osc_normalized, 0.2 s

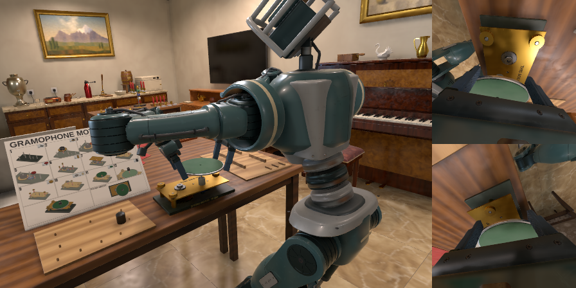R 309 105 916, 9 30 -95, -96 27 -1, 96. L 351 257 919, -8 -32 -94, 97 -25 1, 97. Base. Camera -441 705 1272, 76 -59 -28, -63 -78 -6

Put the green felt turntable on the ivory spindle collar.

[-0.001, -0.001, -0.031, -0.002, -0.006, -0.001, -0.73, -0.008, -0.001, -0.025, -0.002, -0.016, -0.008, -0.75, 0.000, 0.000, 0.000]
